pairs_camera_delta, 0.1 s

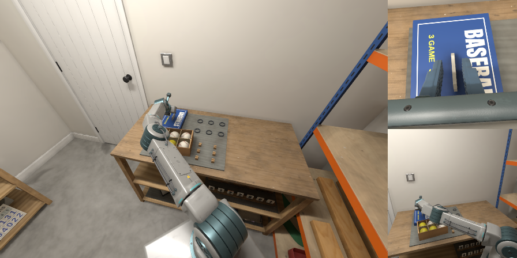R -163 -132 1107, 15 7 99, 98 14 -16, 26. Base. Head -28 42. Camera 758, 0 -74 -67

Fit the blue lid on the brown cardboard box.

position x=+0 y=+3 z=+3 | base forward=+0 left=+0 turn_left=+0.0
